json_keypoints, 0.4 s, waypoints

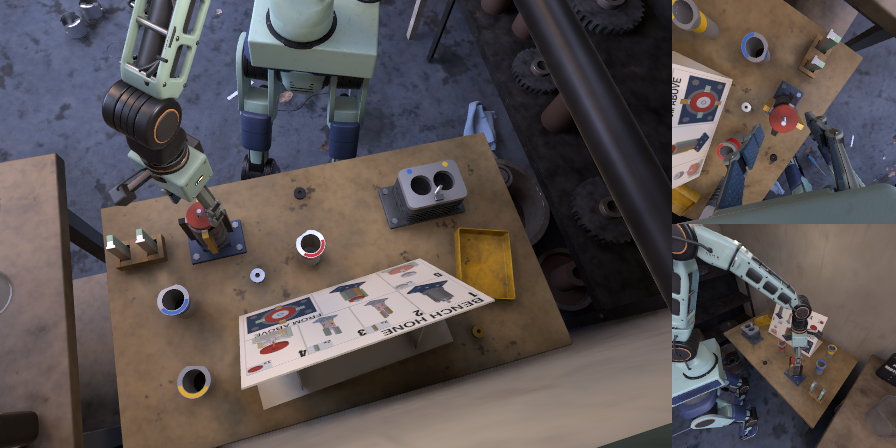R 464 -149 1016, 1 0 -100, -44 -90 0, 74. Base. Camera 755 71 1765, -35 4 -94, -7 100 7
{"arm": {"points": [463.0, -148.4, 1136.1, 484.3, -106.7, 1016.1, 443.4, -190.9, 1016.1]}, "base": [0.0, 0.0, 0.000]}

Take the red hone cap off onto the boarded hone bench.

{"arm": {"points": [463.1, -147.5, 1100.2, 484.3, -105.9, 980.1, 443.6, -190.1, 980.2]}, "base": [-0.2, -0.3, 0.000]}
